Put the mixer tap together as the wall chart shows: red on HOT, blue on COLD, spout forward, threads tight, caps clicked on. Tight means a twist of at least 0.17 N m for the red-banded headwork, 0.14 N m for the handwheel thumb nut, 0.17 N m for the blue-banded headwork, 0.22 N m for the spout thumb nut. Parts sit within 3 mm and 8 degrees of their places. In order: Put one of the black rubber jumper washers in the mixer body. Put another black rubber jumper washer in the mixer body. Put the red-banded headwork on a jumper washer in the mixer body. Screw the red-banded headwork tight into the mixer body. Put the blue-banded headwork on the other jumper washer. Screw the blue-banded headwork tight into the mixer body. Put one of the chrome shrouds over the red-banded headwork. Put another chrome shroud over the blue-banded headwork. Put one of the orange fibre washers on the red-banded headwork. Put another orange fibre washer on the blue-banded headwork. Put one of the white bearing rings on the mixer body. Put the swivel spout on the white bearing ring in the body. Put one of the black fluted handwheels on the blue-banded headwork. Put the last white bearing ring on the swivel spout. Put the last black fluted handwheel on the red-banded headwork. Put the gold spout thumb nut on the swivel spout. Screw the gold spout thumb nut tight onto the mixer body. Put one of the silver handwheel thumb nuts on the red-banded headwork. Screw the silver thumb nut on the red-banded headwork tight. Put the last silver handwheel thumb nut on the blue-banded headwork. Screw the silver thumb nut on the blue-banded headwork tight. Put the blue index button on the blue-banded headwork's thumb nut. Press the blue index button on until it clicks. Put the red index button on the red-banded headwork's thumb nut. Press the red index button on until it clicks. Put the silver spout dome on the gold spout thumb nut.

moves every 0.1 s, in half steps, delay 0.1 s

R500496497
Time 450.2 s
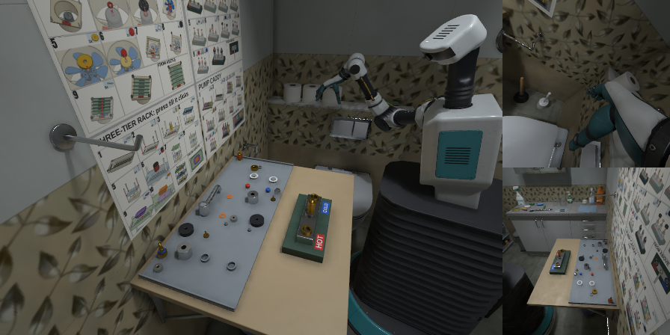C533 R601614582500600500414500551096t515488623i521606624m504606625r487607622l472604602e666625542

R501492498
R502484497e501490498
R502474497502500501500e501480496
R501466496e499472492
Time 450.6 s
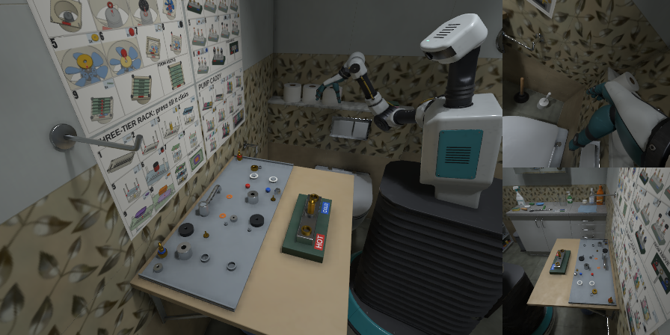C533 R601612582500600500414500551096t515488623i521606624m504606625r487607622l472604602e666624542

R501462496e495464489
R501454496e494456488
R502448497e491452489
R501442498e485450489
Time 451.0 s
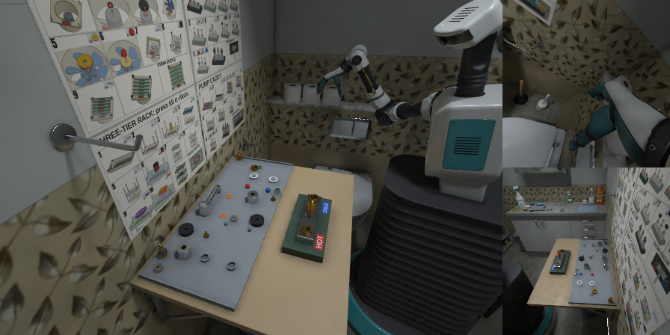C533 R601603581499600500414499551096t515488623i521606624m504606625r487607622l472604602e664617539

R500448497e490452490
R500452497e495454489
R500454497e498456489
R500454497e498454489
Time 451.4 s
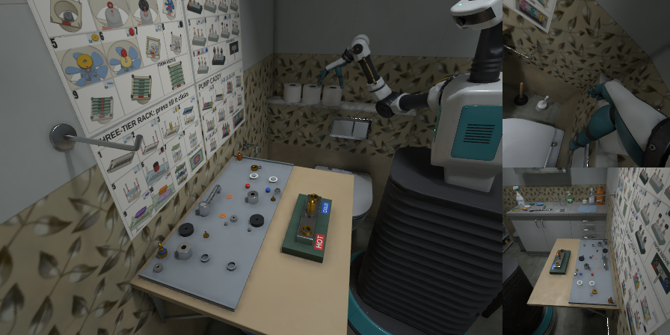C533 R601592582499600500414500551096t515488623i521606624m504606625r487607622l472604602e662606537

R501452496e497454490
R501454498e499454492
R500458497e501456491
R500458497e501456491
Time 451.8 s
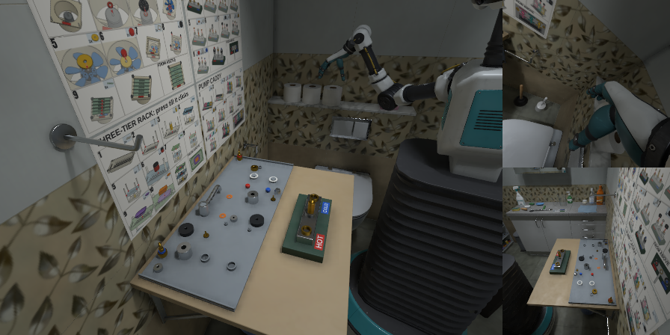C533 R601583582500600500414500551096t515488623i521606624m504606625r487607622l472604602e660596535

R500452497e500452493
R501450496e499450494
R501454496e502454494
R500454497e502454494
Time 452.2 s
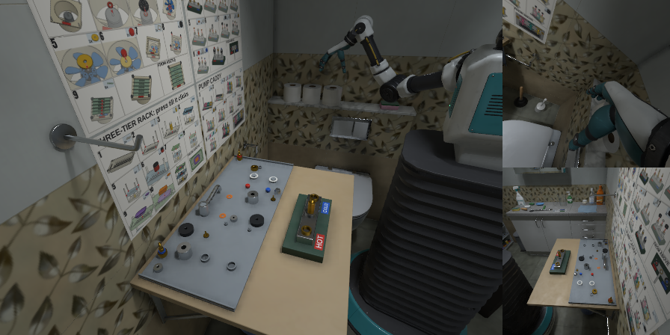C533 R601574581500600500414500551096t515488623i521606624m504606625r487607622l472604602e660586533

R500454497e499452494
R500452497e501452496
R500454497e501454496
R500458497e504456495
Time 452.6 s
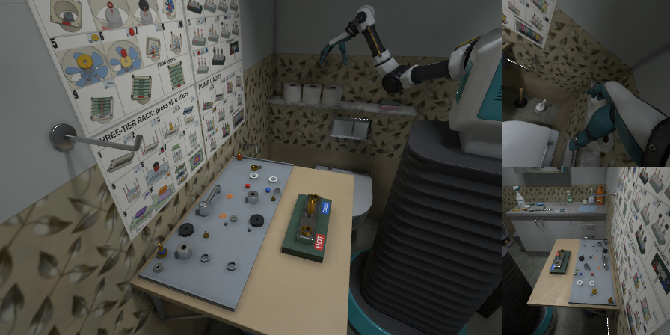C533 R601564582500600500414500551096t515488623i521606624m504606625r487607622l472604602e659576531

R500456497e502454497
R501456496e502454497
R501456496e502454497
R501454498e503454500
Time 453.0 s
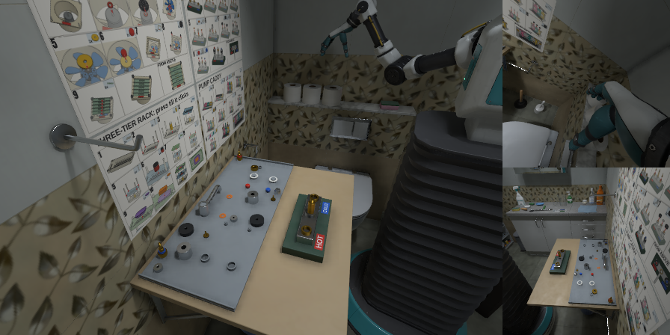C533 R601556582500600500414500551096t515488623i521606624m504606625r487607622l472604602e659566530

R501456498e503456500
R501458496500500500500e503458500
R501460496e503458500
R500462497e503460500
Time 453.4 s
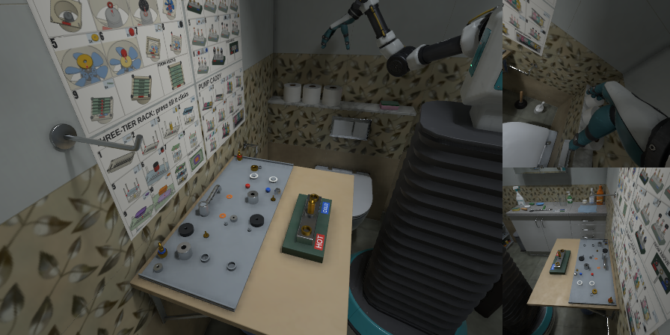C533 R601547582500600500414500551096t515488623i521606624m504606625r487607622l472604602e659557529

R500466497e506464499
R501474496e508470499
R501482496e508482499
hold
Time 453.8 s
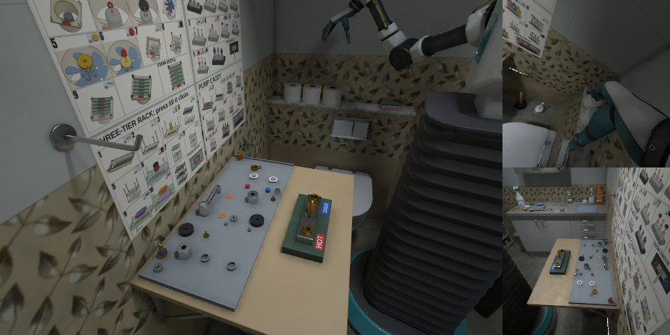C533 R601541582500600500414500551096t515488623i521606624m504606625r487607622l472604602e659550529

hold
hold
hold
hold
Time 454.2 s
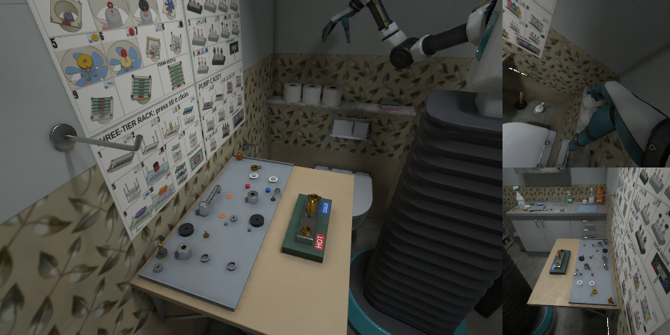C533 R601541582500600500414500551096t515488623i521606624m504606625r487607622l472604602e659549529

hold
B501503505
B501508514
B502513524
B503518533
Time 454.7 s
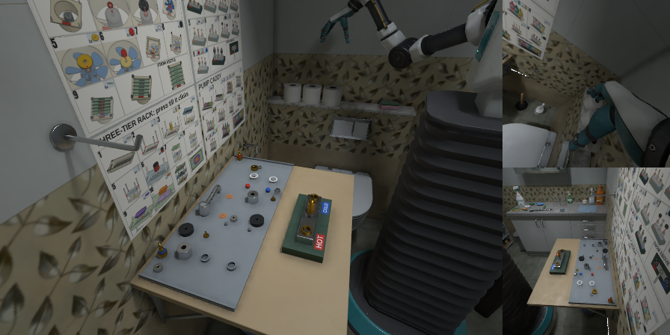C533 R598541580500600500413500549096t515488623i521606624m504606625r487607622l472604602e656549527

B504524542
B504529551
B505532558
B505536565
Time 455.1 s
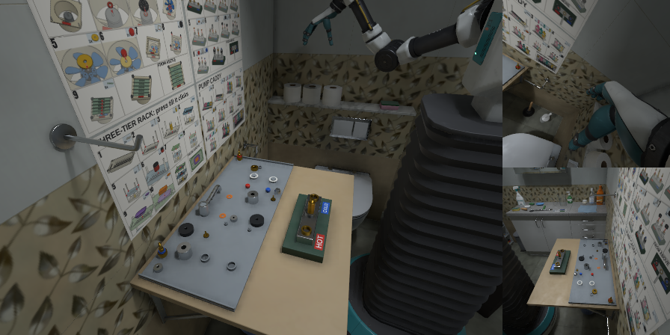C533 R572541562500600500408500538096t515488623i521606624m504606625r487607622l472604602e637549517

B505539570
B505543576
B505544578
B506545579
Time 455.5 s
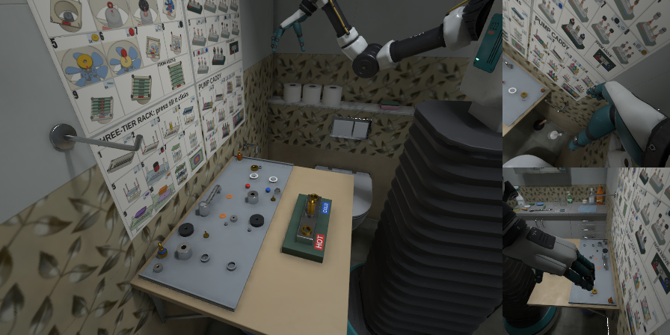C533 R534541525500600500402500518096t515488623i521606624m504606625r487607622l472604602e607549495

B506545580
B505544580
B505544578
B505542575
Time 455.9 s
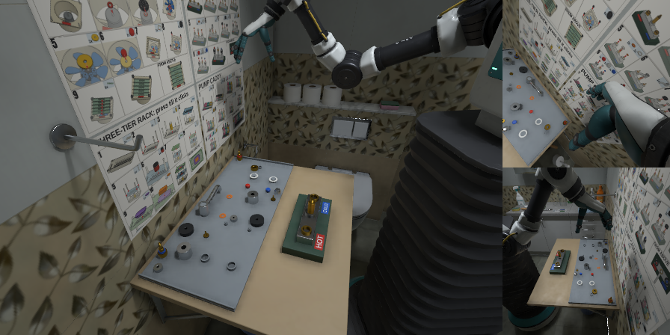C533 R501541474500600500400500494096t515488623i521606624m504606625r487607622l472604602e580549463

B505540571
B505536565
R503496502500500500500 B505532558
B504528551
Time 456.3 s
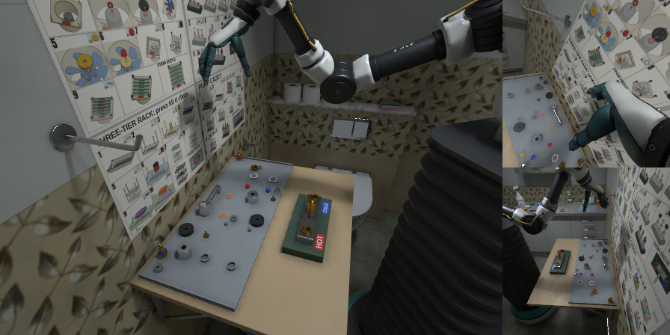C533 R484541422500600500404500473096t515488623i521606624m504606625r487607622l472604602e562549429

B503524543
B503519534
B502514524
B501508514
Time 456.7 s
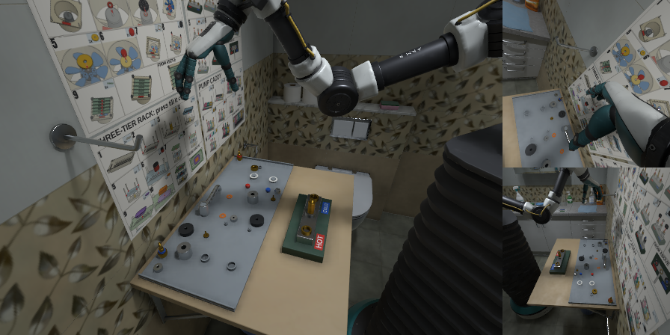C533 R478541390500600500408500460096t515488623i521606624m504606625r487607622l472604602e555549407

R503496500
hold
hold
hold
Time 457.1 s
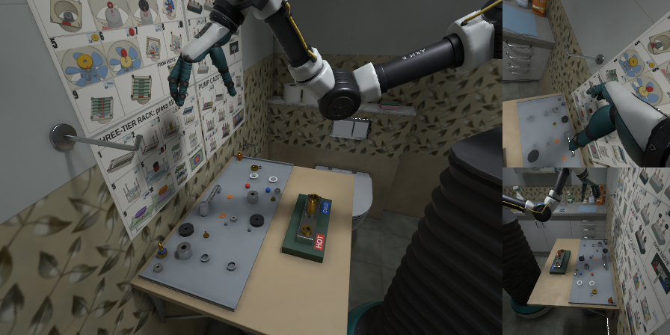C533 R478541384500600500409500458096t515488623i521606624m504606625r487607622l472604602e554549403

hold
hold
hold
hold
